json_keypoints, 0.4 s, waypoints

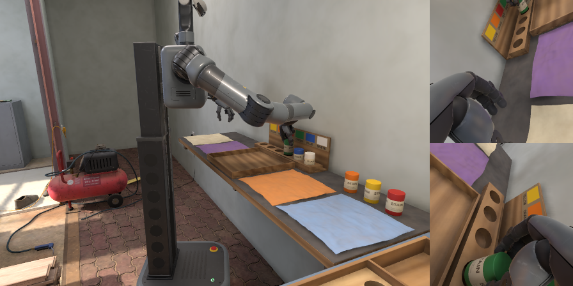R 522 65 897, 24 2 -97, -13 99 -1, 36, tips 17 18 124, 26 71 125, 6 71 125, -14 43 56. L 220 519 936, 5 8 -100, -89 46 -1, 54, tips 17 -12 124, 27 -82 125, 6 -82 125, -13 -40 67. Base. Camera 190 -1204 1218, -2 97 -25, 100 2 -1
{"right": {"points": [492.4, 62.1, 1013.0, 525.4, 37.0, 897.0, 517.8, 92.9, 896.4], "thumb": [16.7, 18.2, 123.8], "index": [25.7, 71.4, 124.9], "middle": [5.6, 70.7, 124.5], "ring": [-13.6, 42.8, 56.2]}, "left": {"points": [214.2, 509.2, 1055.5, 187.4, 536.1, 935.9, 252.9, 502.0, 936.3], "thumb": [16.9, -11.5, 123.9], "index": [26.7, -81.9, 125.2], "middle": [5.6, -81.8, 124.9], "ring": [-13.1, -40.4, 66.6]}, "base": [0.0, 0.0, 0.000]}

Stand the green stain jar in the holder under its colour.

{"right": {"points": [491.1, 60.5, 1010.5, 524.3, 42.8, 894.6, 518.5, 84.9, 894.3], "thumb": [18.8, 37.6, 119.9], "index": [24.8, 60.9, 122.8], "middle": [5.6, 61.3, 121.7], "ring": [-13.4, 42.9, 56.2]}, "left": {"points": [213.7, 508.7, 1055.6, 187.1, 536.6, 936.0, 252.8, 501.3, 936.5], "thumb": [17.0, -11.4, 123.9], "index": [27.0, -82.5, 125.2], "ring": [-13.3, -40.3, 65.6]}, "base": [-0.2, 0.0, 0.000]}
